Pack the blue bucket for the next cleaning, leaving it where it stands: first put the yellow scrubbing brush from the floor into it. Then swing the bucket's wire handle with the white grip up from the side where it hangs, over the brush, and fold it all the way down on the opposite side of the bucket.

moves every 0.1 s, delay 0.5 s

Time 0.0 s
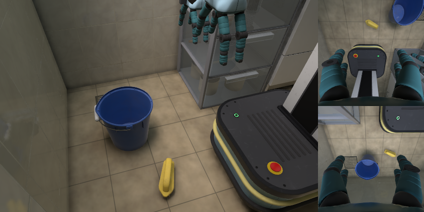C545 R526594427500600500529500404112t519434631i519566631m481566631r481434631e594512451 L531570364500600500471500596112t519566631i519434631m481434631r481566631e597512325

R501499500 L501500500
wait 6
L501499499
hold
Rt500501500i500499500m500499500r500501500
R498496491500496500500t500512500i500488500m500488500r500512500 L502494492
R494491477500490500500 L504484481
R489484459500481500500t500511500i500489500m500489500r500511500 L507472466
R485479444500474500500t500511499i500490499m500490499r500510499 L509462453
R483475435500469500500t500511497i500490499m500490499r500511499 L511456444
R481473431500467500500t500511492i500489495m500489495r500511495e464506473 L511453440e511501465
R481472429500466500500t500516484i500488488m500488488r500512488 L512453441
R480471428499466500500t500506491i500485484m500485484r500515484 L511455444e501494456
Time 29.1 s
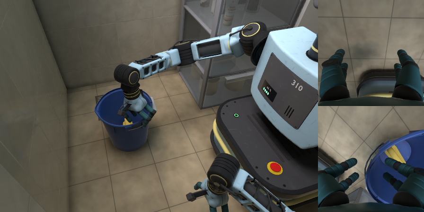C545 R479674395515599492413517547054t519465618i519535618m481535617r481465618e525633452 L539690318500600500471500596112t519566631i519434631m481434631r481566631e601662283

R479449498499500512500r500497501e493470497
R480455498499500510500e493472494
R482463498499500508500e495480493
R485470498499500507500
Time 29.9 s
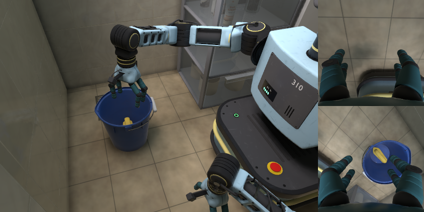C545 R470640394495599490411500546081t519451631i519549631m481549631r481452631e519612454 L539690318500600500471500596112t519566631i519434631m481434631r481566631e602662283

hold
hold
hold
hold
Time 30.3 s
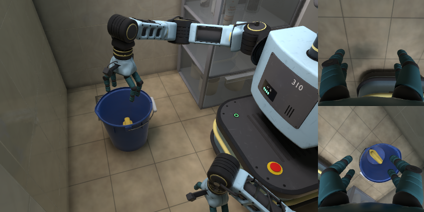C545 R466634394490599489411496546081t519451631i519549631m481549631r481452631e518609452 L540690318500600500471500596112t519566631i519434631m481434631r481566631e602662283

hold
hold
hold
hold
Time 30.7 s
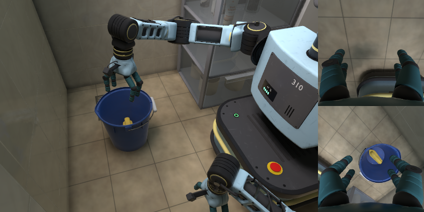C545 R466634394489599489412495546081t519451631i519549631m481549631r481452631e518609453 L540690318500600500471500596112t519566631i519434631m481434631r481566631e602662283

hold
hold
hold
hold
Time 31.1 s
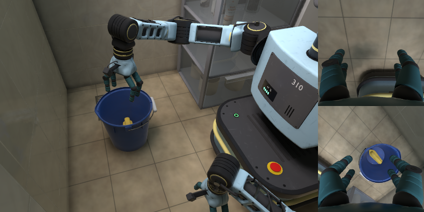C545 R466634394489599489412495546081t519451631i519549631m481549631r481452631e518609453 L540690318500600500471500596112t519566631i519434631m481434631r481566631e602662283

hold
hold
hold
hold
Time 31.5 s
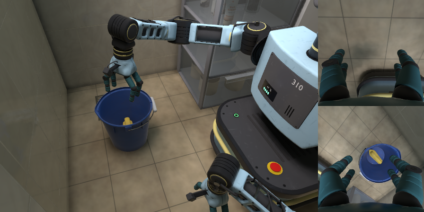C545 R466634394489599489412495546081t519451631i519549631m481549631r481452631e518609453 L540690318500600500471500596112t519566631i519434631m481434631r481566631e602662283

done
